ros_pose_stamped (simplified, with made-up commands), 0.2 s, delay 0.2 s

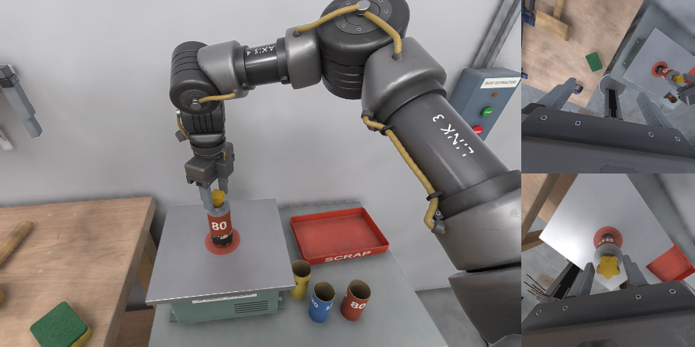R 571 -99 356, 0 0 -100, 68 -74 0, 51. L 568 211 582, 0 0 -100, 0 -100 0, 110. Base. Camera 131 -32 754, 74 -30 -61, -37 -93 0
right_pose: {position: {x: 0.5711, y: -0.0994, z: 0.3562}, orientation: {x: 0.932, y: 0.363, z: 0.000, w: 0.002}}
right_gripper: {position: 0.0512}
left_pose: {position: {x: 0.5678, y: 0.2114, z: 0.5818}, orientation: {x: 1.000, y: 0.000, z: 0.000, w: 0.000}}
left_gripper: {position: 0.1100}
base: {forward: 0.0000, left: 0.0000, turn_left: 0.000}

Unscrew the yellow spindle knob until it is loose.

right_pose: {position: {x: 0.5713, y: -0.0994, z: 0.3561}, orientation: {x: 0.930, y: 0.368, z: -0.001, w: 0.001}}
right_gripper: {position: 0.0000}
left_pose: {position: {x: 0.5676, y: 0.2114, z: 0.5820}, orientation: {x: 1.000, y: 0.000, z: 0.000, w: 0.000}}
